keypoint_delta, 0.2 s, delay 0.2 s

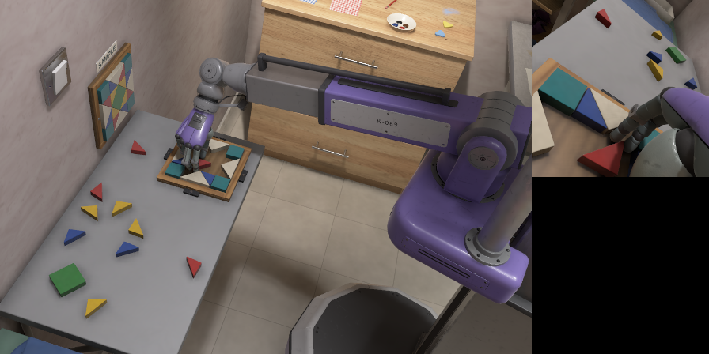R -49 1045 1010, 1 100 -3, -40 -2 -92, 39, tips 15 22 121, 24 76 122, 6 75 122, -8 29 71, -17 30 62. Base. Camera 1071, 9 73 68, 99 -12 0

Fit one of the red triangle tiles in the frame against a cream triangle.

R510493514486506474483489467t500499501i499499500m500499501r499501505l500502507 B500500500
